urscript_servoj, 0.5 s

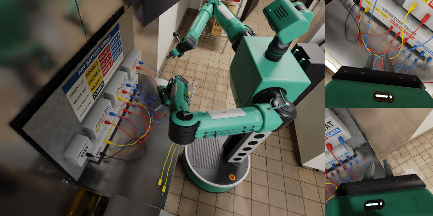R joints 110 71 -123 138 -134 85 -73, 486 -381 235, 51 -35 -79, -58 -82 0, 28. L joints 96 17 -111 114 52 -86 120, 566 31 189, 59 15 -79, 26 -96 1, 28. Torso joints 642. Base. Camera 558 693 1043, -3 -61 -79, -100 -2 5
servoj([1.9169, 1.2471, -2.1405, 2.4056, -2.3382, 1.4897, -1.2768]) # right
rq_move(191) # right
servoj([1.6721, 0.2935, -1.9438, 1.9840, 0.9096, -1.5017, 2.0863]) # left
rq_move(191) # left
set_torso([0.642])
set_base([0.000, 0.000, 0.0000])

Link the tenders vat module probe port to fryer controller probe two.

servoj([1.8070, 1.0202, -2.0962, 2.4079, -2.1952, 1.7482, -0.7509]) # right
servoj([1.6594, 0.5122, -1.9956, 2.1176, 0.9250, -1.6256, 2.2983]) # left
set_torso([0.638])
set_base([0.000, 0.000, 0.0001])
